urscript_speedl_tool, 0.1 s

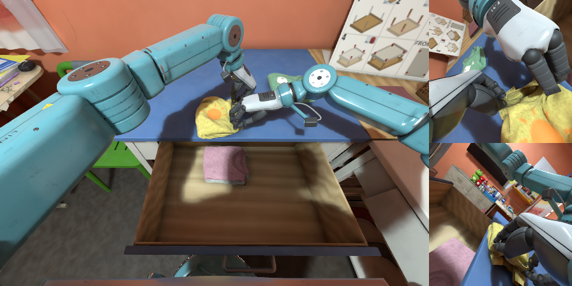R 76 363 321, -39 92 1, -92 -39 2, 0, tips 13 46 122, 21 56 125, 4 57 126. L 73 361 428, -26 97 4, -94 -24 -25, 0, tips 14 -44 122, 22 -55 125, 3 -54 124. Base. Head 0 55. Camera 1180, 0 82 57, 100 0 0

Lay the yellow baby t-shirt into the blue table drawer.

speedl(in_tool([-0.007, -0.011, -0.012, 0.21, -0.02, 0.00]), a=5) # right
rq_move(231) # right
set_thumb([0.000, 0.000, 0.000]) # right
set_index([0.002, -0.026, 0.001]) # right
set_middle([0.001, -0.027, 0.001]) # right
speedl(in_tool([0.011, -0.020, -0.005, 0.08, 0.00, -0.01]), a=5) # left
rq_move(233) # left
set_thumb([0.002, -0.018, 0.003]) # left
set_index([0.003, 0.026, 0.002]) # left
set_middle([0.002, 0.024, 0.003]) # left
set_base([0.000, 0.000, 0.00])
set_head([0.00, 0.00])
